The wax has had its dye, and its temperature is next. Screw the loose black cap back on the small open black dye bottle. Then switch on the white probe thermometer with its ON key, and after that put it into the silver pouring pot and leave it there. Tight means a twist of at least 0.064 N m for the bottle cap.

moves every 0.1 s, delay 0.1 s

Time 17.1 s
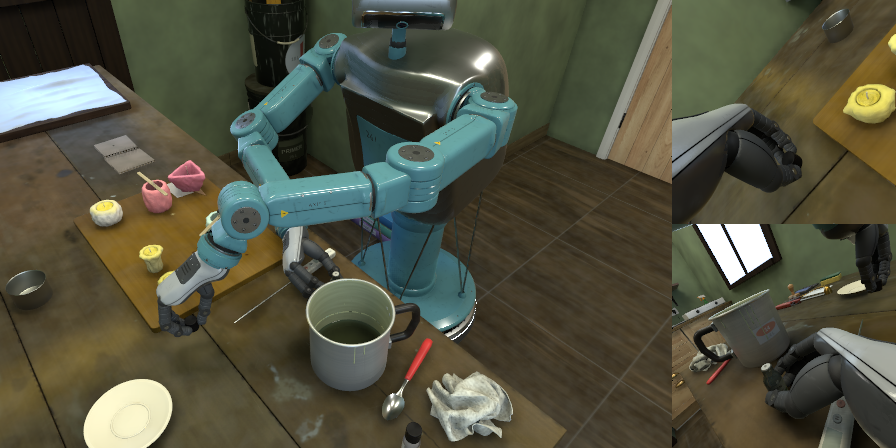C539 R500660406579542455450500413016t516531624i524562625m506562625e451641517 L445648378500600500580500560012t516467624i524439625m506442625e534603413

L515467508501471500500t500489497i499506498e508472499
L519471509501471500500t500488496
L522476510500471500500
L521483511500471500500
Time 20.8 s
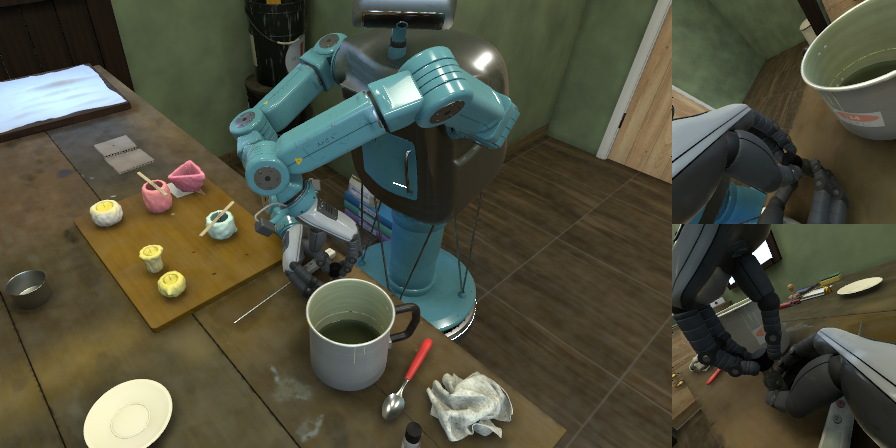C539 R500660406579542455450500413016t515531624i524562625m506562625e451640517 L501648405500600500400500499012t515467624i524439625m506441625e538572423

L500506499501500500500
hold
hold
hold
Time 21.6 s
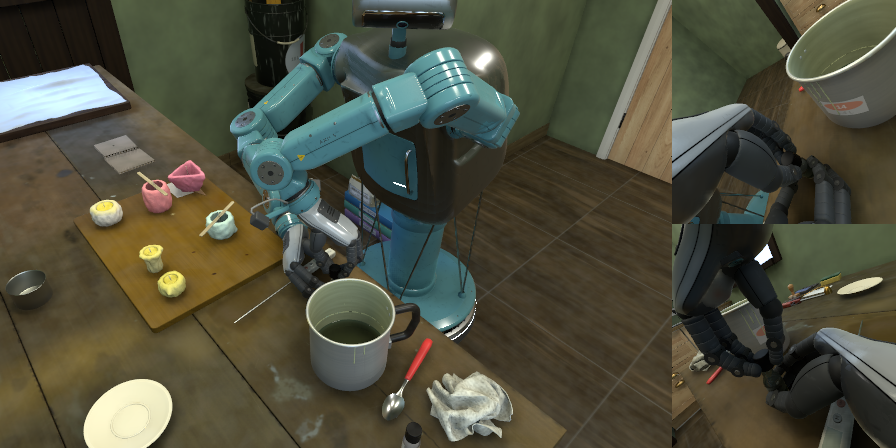C539 R501660406579542455450500413016t515531624i524562625m506562625e451640517 L501649405500600500405500532012t515467624i524439625m506442625e541571421

L500504500500536500500e517500489
L500504500500536500500e519501488
L500504499500536500500e523504485
L500504499500533500500m500503499e523507484
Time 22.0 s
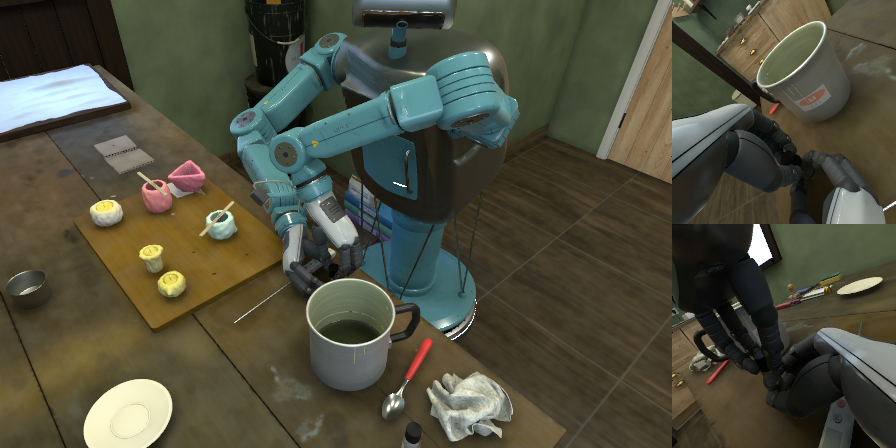C539 R501660406579542455450500413016t515531624i524562625m506562625e451640517 L501649406500600500429500571012t516467624i524439625m506443625e547571417

Ri497484494 L501504499500521500500e516506489
R500500500
hold
hold
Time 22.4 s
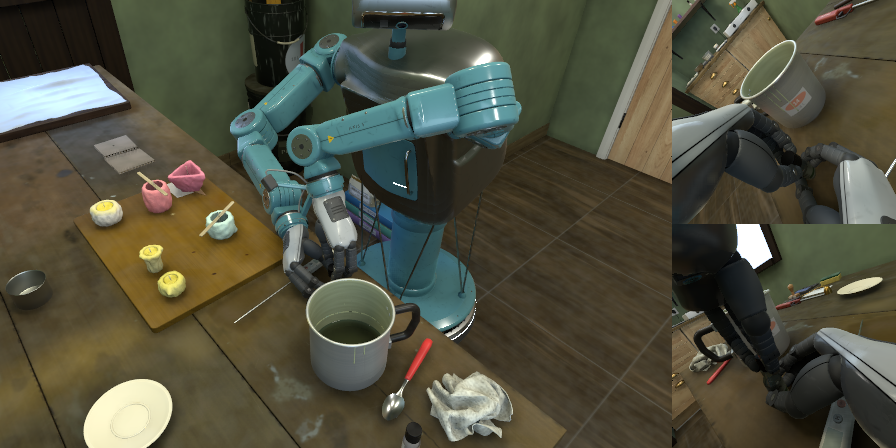C539 R501659406579542455450500413016t515531624i523563625m506562625e451641517 L501649405500600500449500586012t516468624i524439625m506443624e553573413

R500500500 L500498499
L500492499
L500485500
L501481500t500493498i499504499m500502500
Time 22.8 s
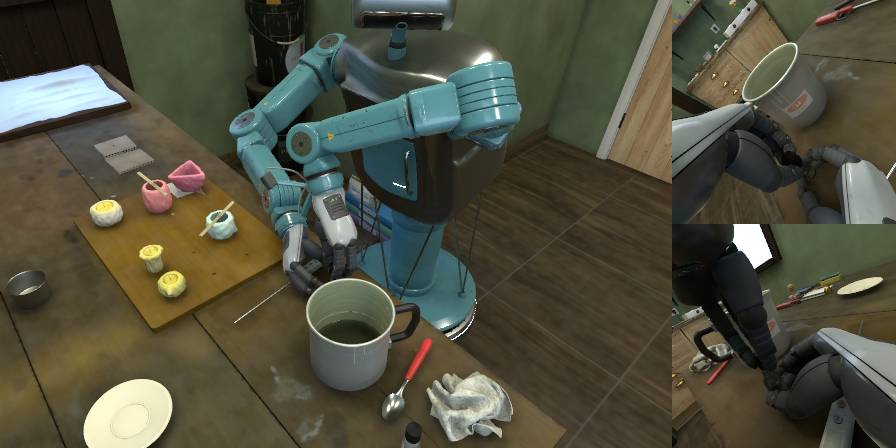C539 R501659406579542455450500413016t515531624i523562625m506562625e451641517 L501647405500600500449500586012t515467624i524439625m506442625e554572413

L500484500
L500489500m500502499
L500494500
hold
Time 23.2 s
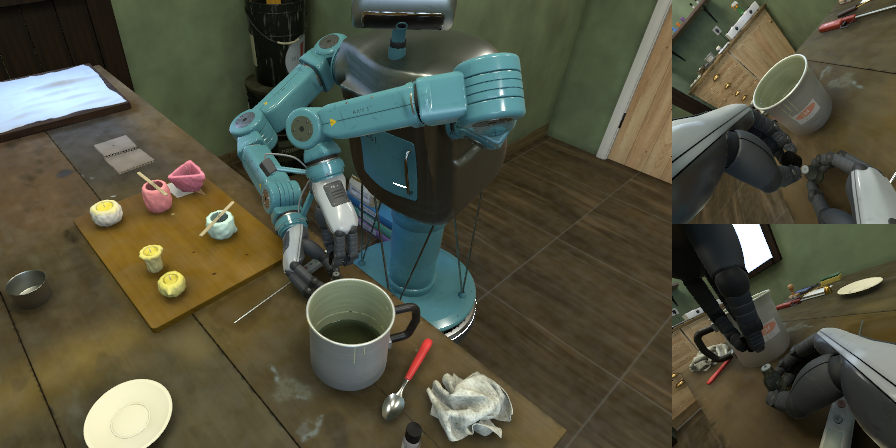C539 R501659406579542455450500413016t515531624i523562625m506562625e451641517 L501640405500600500449500586013t515467624i524438625m506441626e556569414

hold
L501508501
L502516501
L501518501
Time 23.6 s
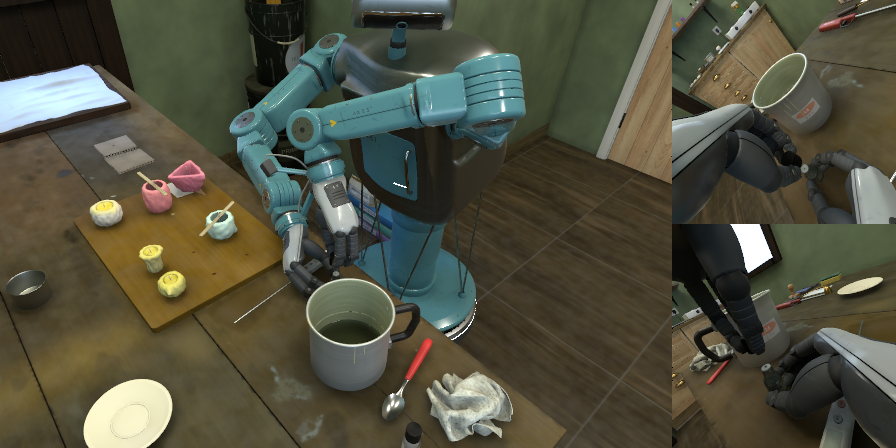C539 R501659406579542455450500413016t515531624i523562625m506562625e451641517 L502643406500600500449500586013t515467624i524438625m506441625e555571414

L500515500
L500511500
L500508500
L500507500
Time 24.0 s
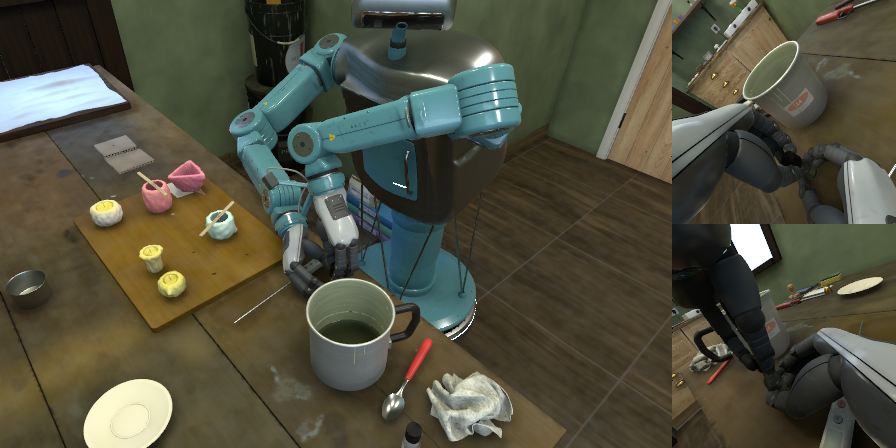C539 R501659406579542455450500413016t515531624i523562625m506562625e451641517 L502648406500600500449500586013t515467624i524438625m506441625e554573413

L500506500
L500506500t501491497i499505498m500503499
Lt501490497i499506498
L500504500t502488496
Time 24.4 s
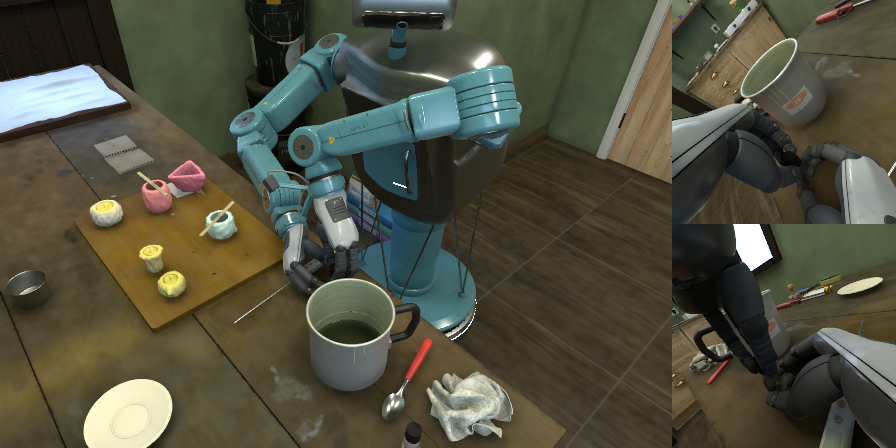C539 R501659406579542455450500413016t515531624i523562625m506562625e451641517 L502649406500600500449500586012t515468624i524439625m506442624e554573413

Lt502488497
L500504500501503500500
L500504500501515500500
L501504500501528500500e522506489
